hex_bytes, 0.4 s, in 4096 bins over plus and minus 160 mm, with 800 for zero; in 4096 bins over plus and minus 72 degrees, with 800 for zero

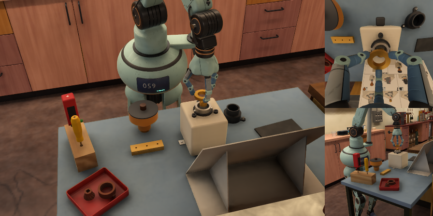R 116 668 946, 0 100 -1, 95 0 -30, 50, tips 0 -33 146, 28 17 146, -29 17 146. Base. Camera 886, -2 61 79, 100 3 0

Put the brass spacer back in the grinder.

82681B96B8067F8800BF680080080080E7F180A800800800800800800
